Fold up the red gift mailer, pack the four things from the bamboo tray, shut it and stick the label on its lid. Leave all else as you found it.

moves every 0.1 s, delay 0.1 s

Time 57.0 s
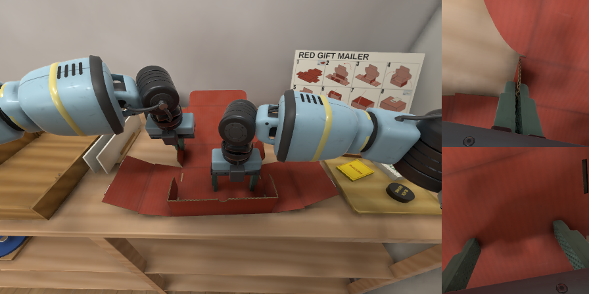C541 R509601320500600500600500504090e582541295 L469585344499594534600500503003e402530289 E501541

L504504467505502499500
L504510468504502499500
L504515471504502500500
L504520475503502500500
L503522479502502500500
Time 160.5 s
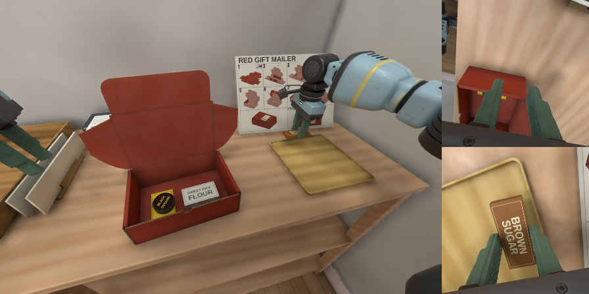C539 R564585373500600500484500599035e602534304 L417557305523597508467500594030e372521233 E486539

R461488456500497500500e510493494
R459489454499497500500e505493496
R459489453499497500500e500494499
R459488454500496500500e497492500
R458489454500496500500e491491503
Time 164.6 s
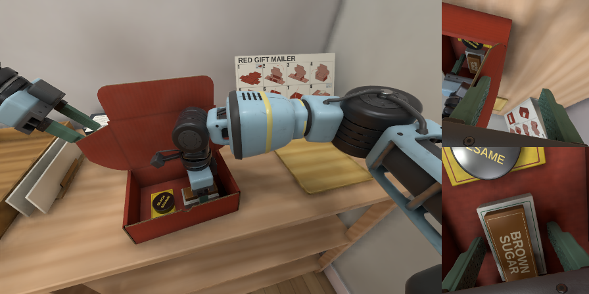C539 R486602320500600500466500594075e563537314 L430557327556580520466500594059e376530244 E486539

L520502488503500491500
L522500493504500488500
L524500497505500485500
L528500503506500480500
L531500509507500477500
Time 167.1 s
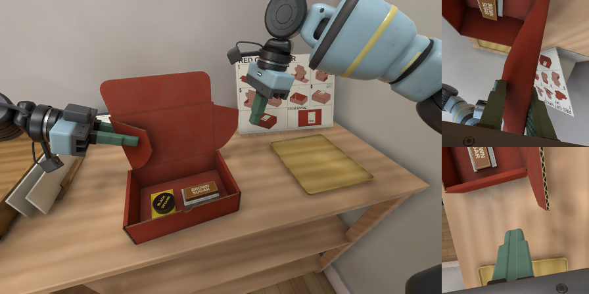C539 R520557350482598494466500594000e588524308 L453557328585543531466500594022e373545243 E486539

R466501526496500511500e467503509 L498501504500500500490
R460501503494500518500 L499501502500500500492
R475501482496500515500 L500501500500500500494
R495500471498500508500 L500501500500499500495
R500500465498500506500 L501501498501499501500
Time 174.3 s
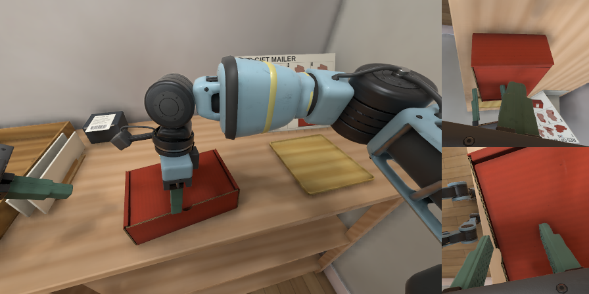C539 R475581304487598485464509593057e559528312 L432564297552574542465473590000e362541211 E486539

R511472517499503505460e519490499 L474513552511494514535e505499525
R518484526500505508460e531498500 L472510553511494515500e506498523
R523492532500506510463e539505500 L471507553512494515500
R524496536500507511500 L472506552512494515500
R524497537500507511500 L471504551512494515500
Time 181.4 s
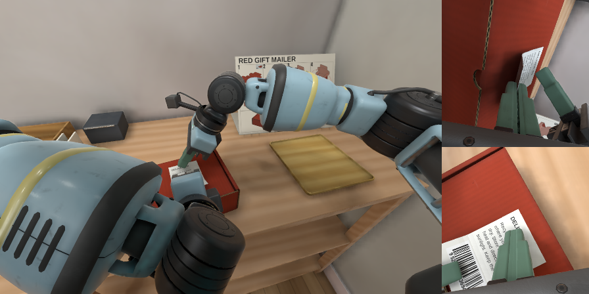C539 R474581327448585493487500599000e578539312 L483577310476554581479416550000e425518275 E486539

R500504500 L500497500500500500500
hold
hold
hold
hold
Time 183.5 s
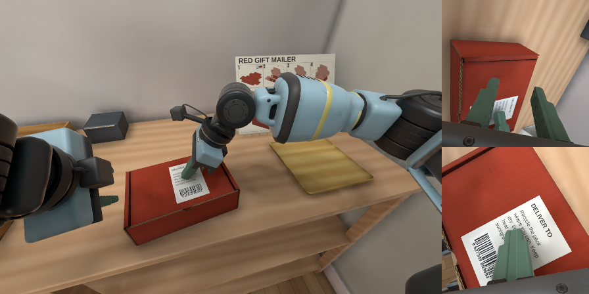C539 R478581320447584494487499599000e583538312 L450560297486580558469441575040e384511246 E486539

R502488496
R506485484
R511493473
R509504479
R503512492
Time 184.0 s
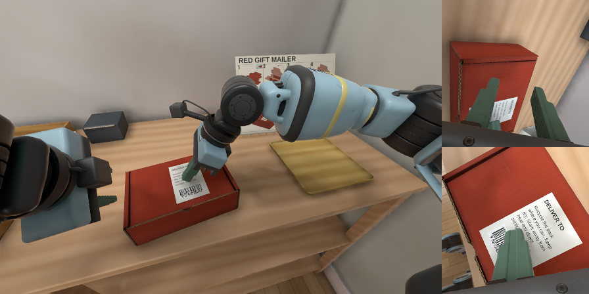C539 R481578312447585493487500599000e587536311 L450560297486580558470441575040e384511246 E486539

R500515499
R500513500500500500500
R500508500
hold
hold
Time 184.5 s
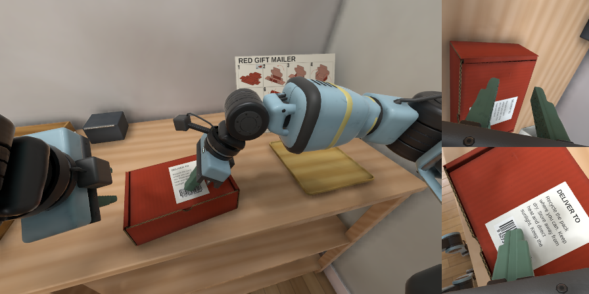C539 R481582311446584494487499599000e587538311 L450560297486580558470441575040e384511246 E486539

hold
hold
R502489501e501490499
R506472503500500499540
R516466508
R529476513
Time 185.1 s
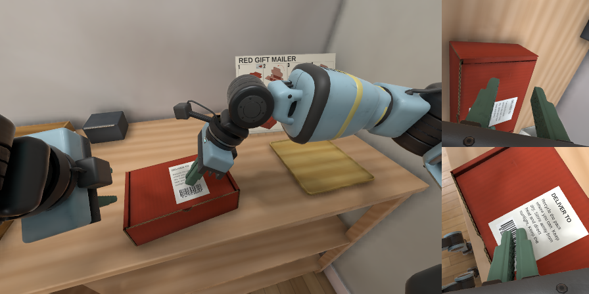C539 R484573313447585494487499599019e590533309 L450560297486580558470441575040e384511245 E486539

R538483519
R541487521499500500500e532499486
R541489521
R541488520
R542488520
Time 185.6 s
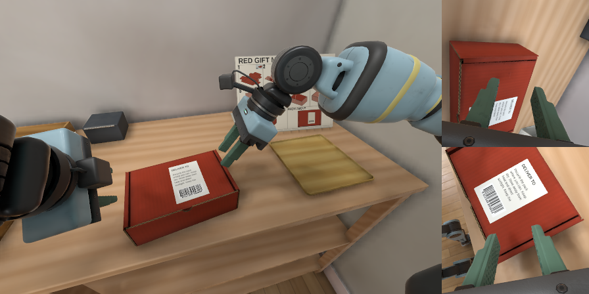C539 R503566323447585493487500599040e603534304 L450560297486580558470441575040e384511245 E486539

R539489519
R524494512
R508498504
R500500501
hold
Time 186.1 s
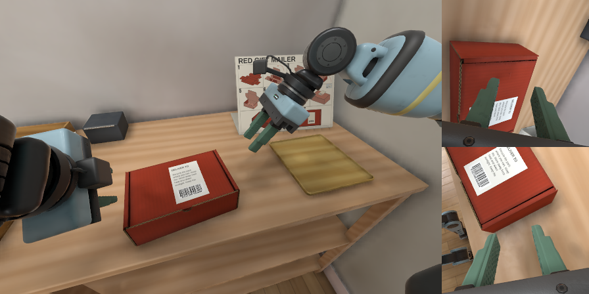C539 R516562329447585493487500599040e612535299 L450561297486580558470441575040e384511246 E486539

hold
hold
hold
hold
hold
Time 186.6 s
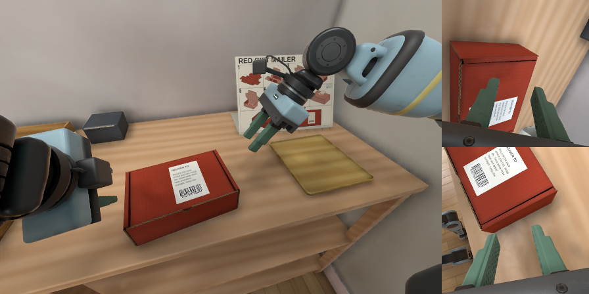C539 R516562329447585493487500599040e612535299 L450561297486580558470441575040e384511246 E486539

hold
hold
hold
hold
hold
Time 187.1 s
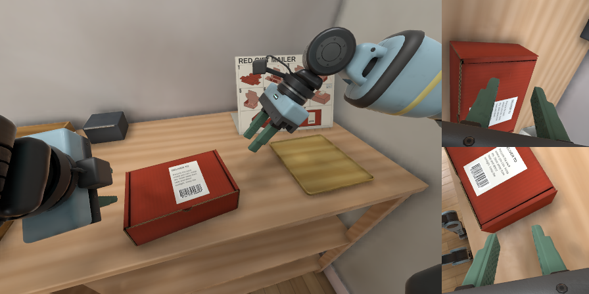C539 R516562329447585494487500599040e612535299 L450561297486580558470441575040e384511246 E486539

done
